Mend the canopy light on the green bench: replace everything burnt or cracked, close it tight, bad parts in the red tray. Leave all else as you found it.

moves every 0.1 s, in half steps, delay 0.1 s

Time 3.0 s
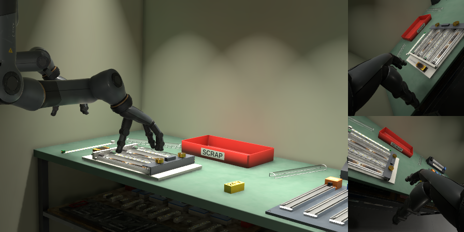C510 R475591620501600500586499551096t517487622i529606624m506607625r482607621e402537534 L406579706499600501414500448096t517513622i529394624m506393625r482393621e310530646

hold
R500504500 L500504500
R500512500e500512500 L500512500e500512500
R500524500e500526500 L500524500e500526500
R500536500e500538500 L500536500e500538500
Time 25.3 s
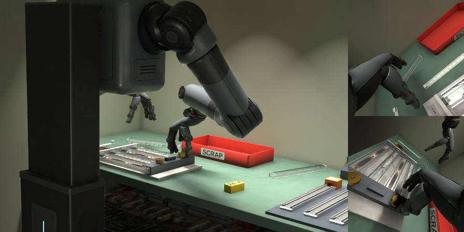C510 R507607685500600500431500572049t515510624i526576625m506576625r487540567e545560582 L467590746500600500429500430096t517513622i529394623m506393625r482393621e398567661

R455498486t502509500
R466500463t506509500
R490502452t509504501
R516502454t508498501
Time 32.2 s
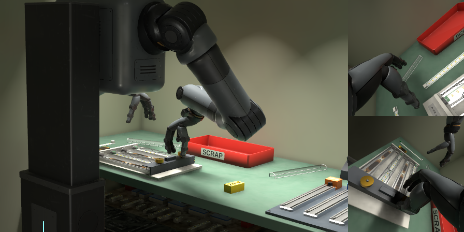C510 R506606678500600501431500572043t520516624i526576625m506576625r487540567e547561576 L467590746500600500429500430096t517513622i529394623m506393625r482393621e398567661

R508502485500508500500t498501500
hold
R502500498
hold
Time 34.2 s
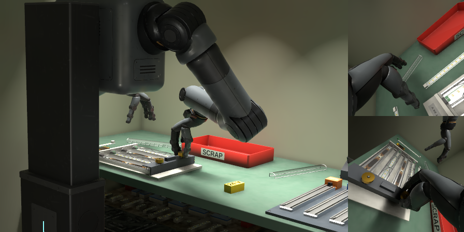C510 R509607676500600501434500575021t517527624i525563625m506565625r487540567e547561573 L467591746500600500429500430096t517513622i529394623m506393625r482393621e398567661

Rt501511497i499493498m500494498r500500498
Rt502517494i499489496m500490496r500500497
R500500500500494500500t502519494i499488496m500490496
R500500498500486500500t502519494i499488496m500489496r500500497
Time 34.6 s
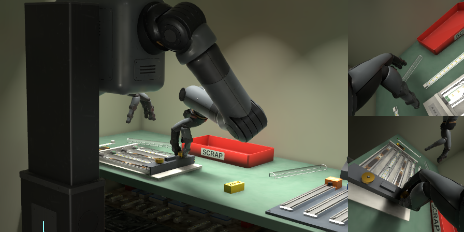C510 R509607676500600501434500575018t517529623i525562625m506564624r487540565e547561573 L467591746500600500429500430096t517513622i529394623m506393625r482393621e398567661

R502500498500470500500r500500497
R502498498500448500500
R502498498498438500500r500500497
R502498500498440500500
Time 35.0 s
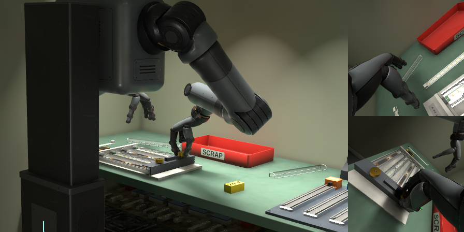C510 R509607676500600501416500554017t517529623i525562625m506564625r487540561e551557578 L467590746500600500429501430096t517513622i529394623m506393625r482393621e398567661

R502494498500452500500
R502482498500474500500r500501497
R500476498500490500500
R500474498
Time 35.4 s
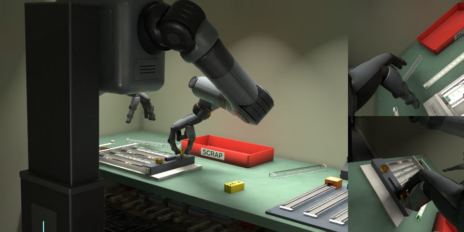C510 R509604676500600500404500528017t517529623i525561625m506564625r487541558e553552586 L467591746500600500429500430096t517513622i529394623m506393625r482393621e398567661

R500480500
Rt501519494r500502499
hold
R500500500
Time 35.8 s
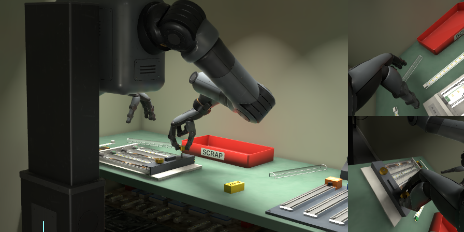C510 R509601676500600500404500528017t516528623i525561625m506564625r486542557e554551586 L467591746500600500429500430096t517513622i529394623m506393625r482393621e398567661

hold
R504498502500504500500
R511498507500512500500
R526498517500526500500
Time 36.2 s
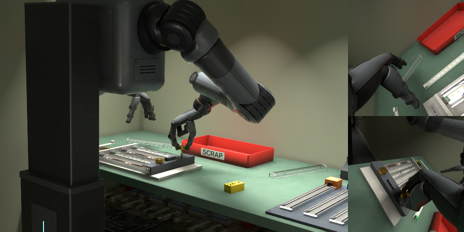C510 R509601676500600500404500530017t516528623i525561625m506564625r486543556e554551586 L467590746500600500429500430096t517513622i529394623m506393625r482393621e398567661

R541496529500544500500
R551496539500558500500
R559494544500568500500
R561502546500568500500
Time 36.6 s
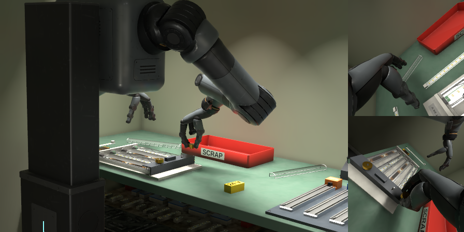C510 R519600683500600500421500561017t516528623i525561625m506564625r486543556e554552584 L467591746500600500429500430096t517513622i529394623m506393625r482393621e398567661

R555516543500562500500
R540538533500548500500
R520560517502524498500
R506570503502508498500
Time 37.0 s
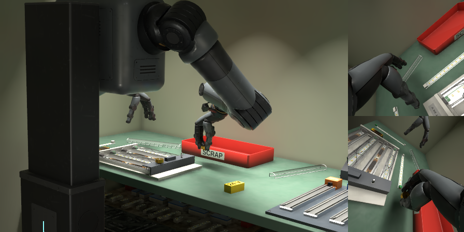C510 R529606691499600499450500587017t516528623i525561625m506564625r486543556e551555583 L467591746500600500429500430096t517513622i529394623m506393625r482393621e398567661

R500558498
R498544500
R498530500t503519494
R500518500
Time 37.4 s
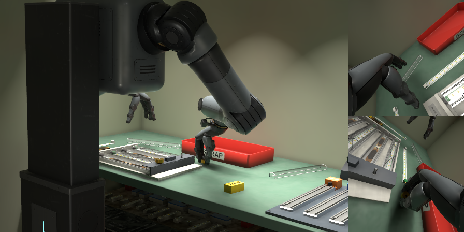C510 R529617691500600500452500588017t516528623i525561625m506564625r486543556e548558583 L467590746500600500429500430096t517513622i529394623m506393625r482393621e398567661

hold
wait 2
Rt502515496i499493498m500493497
Rt501505499i500498499m500498499
Rt500499500i500501500m500501500
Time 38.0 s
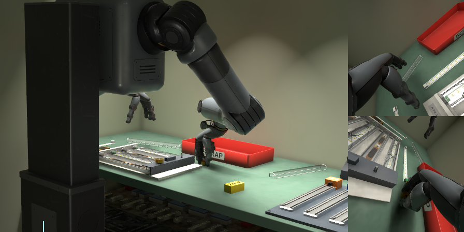C510 R529618692500600501452500587017t516528623i525561625m506563624r486543556e547558583 L467590746500600500429501430096t517513622i529394623m506393625r482393621e398567661

Rt500499500i500501500m500501500
Rt500498500i500502500m500502500
Rt500498500i500502500m500502500
Rt500494500i501508500m500506500r500499502
Rt500487500i502516500m500511500r500499505
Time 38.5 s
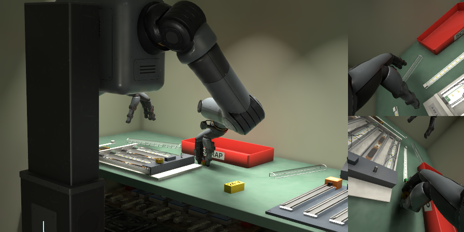C510 R529618692500600501452500587022t516526623i525563625m506566624r486543556e547558583 L467590746500600500429501430096t517513622i529394623m506393625r482393621e398567661

Rt500485500i502518499r500499505
Rt500487500i502516499r500499505
Rt500491500i501510499r500499505
Ri500499501r500499504
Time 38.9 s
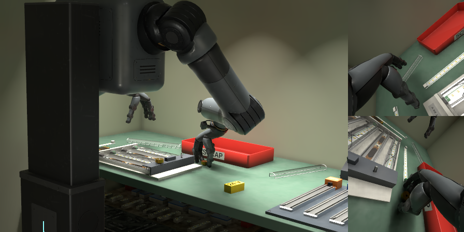C510 R529618692500600500452500587048t517513623i527581624m506576624r487542561e547558583 L467590746500600500429500430096t517513622i529394623m506393625r482393621e398567661

R500502498t500501500i500497501r500499504
R500490498t500506501i499494501
R500476498t500504500i500499500
R500450500t501510500i500496500m500496500r500500499
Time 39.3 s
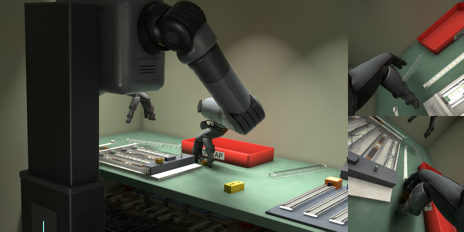C510 R529618691500600500452500587051t517511623i527581625m506577624r487540567e547558583 L467591746500600500429500430096t517513622i529394623m506393625r482393621e398567661

R498428498t501517497i499493499m500492498r500500497
R493418493500502500500t500501500i500499500m500501500r500499500
R484424484498506500500i500500501r500500501
R457448460498514500500i500502500
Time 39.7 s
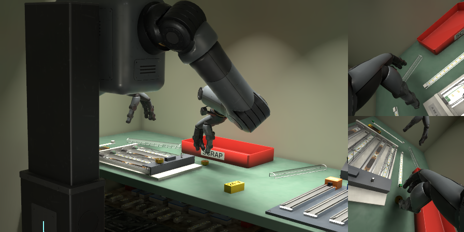C510 R529604691500600501452500588032t517524622i526575624m506572623r487540565e551556582 L467591746500600500429500430096t517513622i529394623m506393625r482393621e398567661

R431476437500520500500t500497500
R413492420500524500500t500499500e459546428
R410496418500526500500
R408498416500528500500
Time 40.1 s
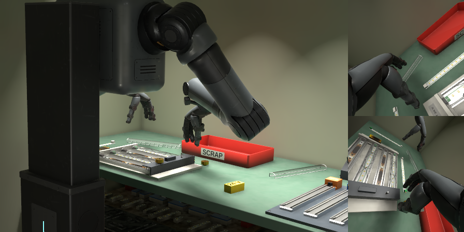C510 R516597679501600500464500593044t517517623i526577624m506577624r487540567e547561571 L467591746500600500429500430096t517513622i529394623m506393625r482393621e398567661

R411496420500528500500
R419498427500524500500
R433498439500520500500
R453498458498514500500
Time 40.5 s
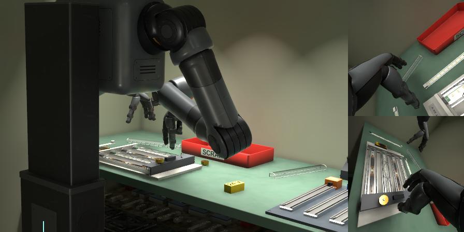C510 R497597662500600501484499599044t517516623i526577624m506577624r487540567e534569557 L467590746500600500429500430096t517513622i529394623m506393625r482393621e398567661

R473498476498508500500
R487502488
R496502498
R500500500500500500500
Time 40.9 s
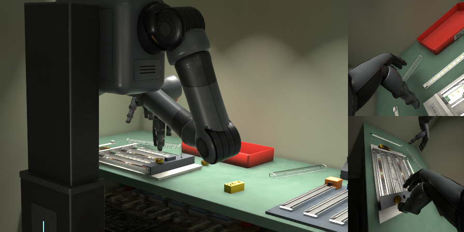C510 R490596655500600500491500600044t517516623i526577624m506577624r487540567e528571552 L467590746500600500429500430096t517513622i529394623m506393625r482393621e398567661

hold
hold
R500514498t500502500m500499500
R500528498t501508499i500497500m500496499r500500499
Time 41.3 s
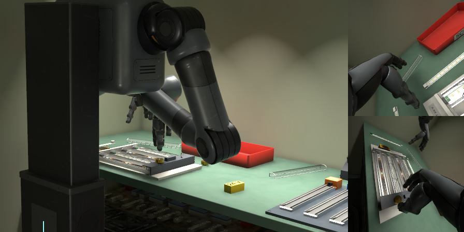C510 R490596655500600501491499600044t517516623i526577624m506577624r487540567e528571552 L467590746500600500429500430096t517513622i529394623m506393625r482393621e398567661

R500540498t500502500i500500501m500499500r500500501
R498546498t500509499i500496500m500496499r500500499
R498540498t500498501i500499501m500500501r500500501
R500528500i500499500
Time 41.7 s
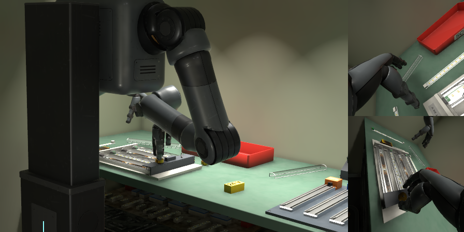C510 R490605655501600500491500600035t517523623i526575625m506574624r487540566e528571550 L467591746500600500429500430096t517513622i529394623m506393625r482393621e398567661

R500516500i500501500
Rm500501500
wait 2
Rt500507500i499494500m500494500
Rt500512500i499489500m500488500
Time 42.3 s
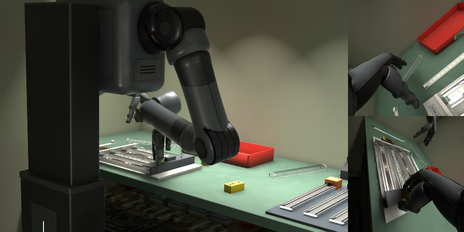C510 R490608655500600500491500600039t517519624i526575625m506575625r487540567e527571549 L467591746500600500429500430096t517513622i529394623m506393625r482393621e398567661

Rt500512500i499488500m500488500
Rt500506498i500497499m500497499r500500499
Rt502521492i499491497m500491495r500500497
Rt504536483i499484493m500484491
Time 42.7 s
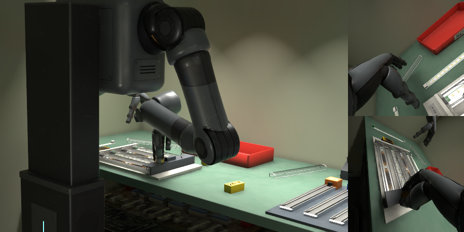C510 R490608655500600500491500600021t517529624i525565625m506566625r487540567e527571549 L467591746500600500429500430096t517513622i529394623m506393625r482393621e398567661

R500498500500496500500i499483494m500483492r500500497
R502498500500488500500t504534484i499482494m500481492r500500497
R502496500500472500500r500500497
R502498500500454500500r500500497
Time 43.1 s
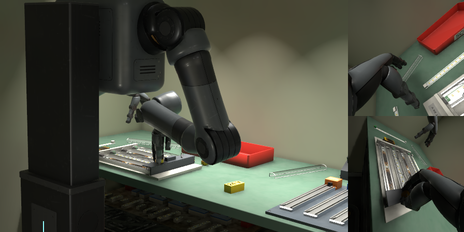C510 R490608655500600500487500599016t517532622i525564624m506566624r487540563e529570549 L467590746500600500429500430096t517513622i529394623m506393625r482393621e398568661

R502498500500438500500t505538480i498480492m500479490r500500497
R502498498500428500500t506542476i498478491m500477489
R502498498500422500500t507545473i498477490m500475488r500501497
R500498500500422502500t506544474
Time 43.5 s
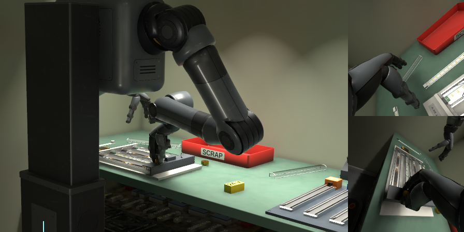C510 R490608654501600500448500586016t517532622i525563624m506566624r487540560e544563555 L467590746500600500429501430096t517513622i529394623m506393625r482393621e398567661

R500500500500422502500t506543475i498478491m500476488
R500500500500422500500t506541477i498480492m500478489r500501499
R500500500500426500500t505539479i499482493m500479490
R500500500498432502500t505537481i499483493m500480490r500501499
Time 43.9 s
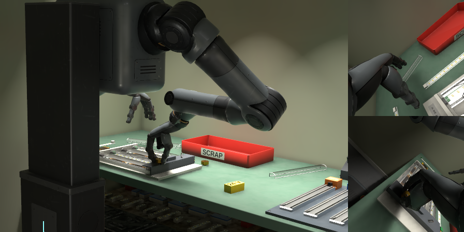C510 R491608654501600501410500544015t517532623i525563624m506566624r487542557e559551570 L467590746500600500429500430096t517513622i529394623m506393625r482393621e398567661

R498500500498444502500t505536482i499484494m500481491r500501499
R498500500498462500500t505535483
R496500499500478500500t504534484i499485494m500482492
hold
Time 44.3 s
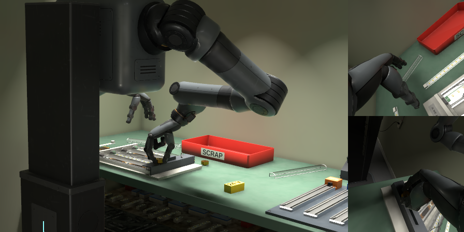C510 R491608654501600500400501506016t517532623i525563624m506566624r486543556e561545582 L467591746500600500429500430096t517513622i529394623m506393625r482393621e398567661

hold
Rt504533484
hold
Rt502518494i499492498m500491497
Rt500501500i500500501m500499500
R496500498t500499500i500501500m500501500
Rt500499500i500502500m500502500
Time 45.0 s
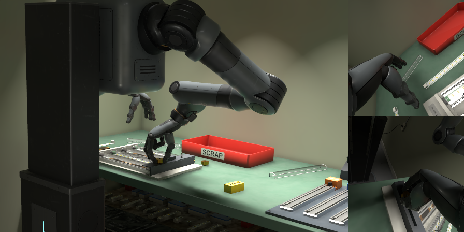C510 R491608655500600501400500502018t517530623i525563624m506566624r486543556e561545583 L467590746500600500429500430096t517513622i529394623m506393625r482393621e398567661

Rt500500499i500502499m500502499
Rt500499500i500503500m500503500
Rt500491500i501509500m500508500r500499504
Rt500487500i501511501m500509501r500497506
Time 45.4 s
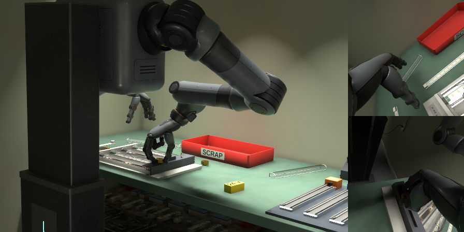C510 R491608654500600501400500502023t517527623i525566624m506568624r486543556e561545583 L467591746500600500429500430096t517513622i529394623m506393625r482393621e398567661

Rt500490500i501508500m500506500r500498507
Rt500496500i500503500m500502500r500499506
Ri500501500r500500504
Rr500500503
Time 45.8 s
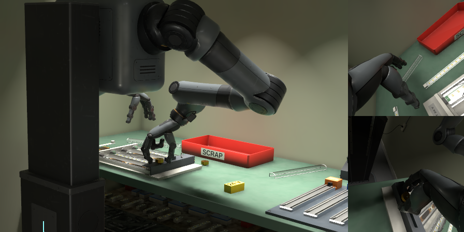C510 R491608654500600501400500502043t517516623i526575624m506576624r487540564e561545583 L467591746500600500429500430096t517513622i529394623m506393625r482393621e398567661

Rt500501500
hold
R500500500500502500500
R500500500500508500500
R500500500500518500500
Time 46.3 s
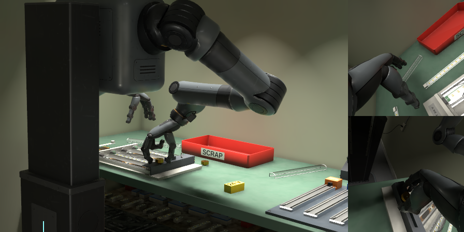C510 R491608654500600500400500503042t517517623i526576624m506576624r487540566e561545583 L467591746500600500429500430096t517513622i529394623m506393625r482393621e398567661

R500498500500530500500
R500498500500540500500
R500498500500548500500
R500498502500550500500
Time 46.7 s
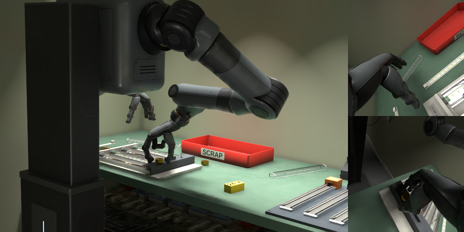C510 R491608654500600500404500527042t517517623i526576624m506576624r487540566e561547577 L467591746500600500429500430096t517513622i529394623m506393625r482393621e398567661

R500500502500552500500
R498500502500550500500
R498500500500544500500
R500498500502534500500
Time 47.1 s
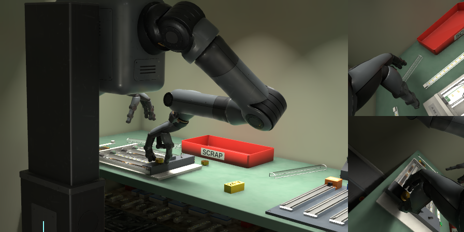C510 R490608655500600500420500560042t517517623i526576624m506576624r487540566e558552567 L467591746500600500429500430096t517513622i529394623m506393625r482393621e398567661

R500498500502524500500
R498500514500514498500
R497502538
R491502551
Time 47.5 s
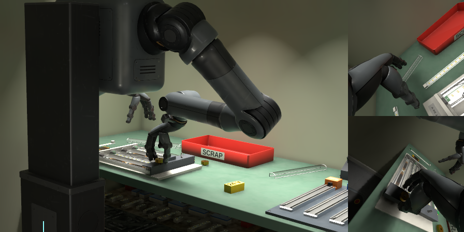C510 R490608657500600500431500572042t517517623i526576624m506576624r487540566e554556563 L467590746500600500429501430096t517513622i529394623m506393625r482393621e398567661

R482500546
R468498528
R455498508t502506500
R456498484t504506500
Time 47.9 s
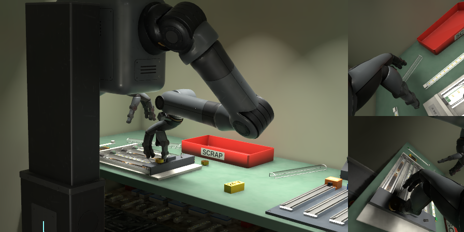C510 R487608665501600500431501572046t513513623i526576624m506576624r487540566e551558572 L467591747500600500429500430096t517513622i529394623m506393625r482393621e398567661

R469500462t506506501
R492502451t507500501
R518502456t505496501
R534502472t503493501
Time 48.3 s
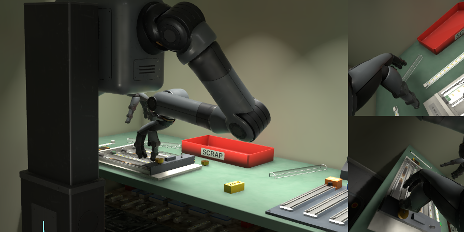C510 R482607659501600500430500572034t519525623i526576624m506576624r487540566e549560570 L466591746501600500429501430096t517513622i529394623m506393625r482393621e398567661

R541504493t500491501
R537504513t497491501
R526502530t495493500
R509500537t494498500
